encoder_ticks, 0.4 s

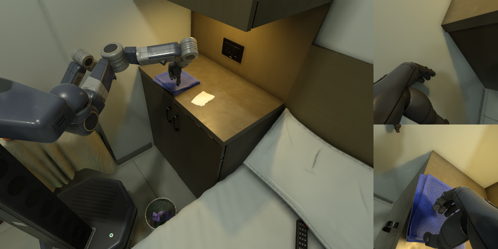R joints 9 103 87 69 -64 -110 -105, 503 -452 869, 1 1 -100, 81 58 2, 46, tips 16 18 124, 21 78 125, 4 80 125, -12 80 121, -28 82 109. L joints -38 53 -1 81 -22 -103 28, 530 -74 799, 0 0 -100, -100 0 0, 96, tips 15 12 123, 21 -106 124, 4 -106 125, -13 -107 122, -28 -104 102. Torso joints 357. Camera -321 -631 1417, 69 10 -72, 14 -99 0
2147,3215,3036,2830,1323,792,853,46,16,18,124,21,78,125,4,80,125,-12,80,121,-28,82,109,1616,2654,2034,2975,1798,874,2367,96,15,12,123,21,-106,124,4,-106,125,-13,-107,122,-28,-104,102,357

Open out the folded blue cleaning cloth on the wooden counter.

2184,3243,3081,2785,1261,754,760,46,15,16,124,21,77,126,4,78,125,-12,78,122,-28,80,109,1616,2654,2034,2975,1798,874,2367,96,15,12,123,21,-106,124,4,-106,125,-13,-107,122,-28,-105,102,357
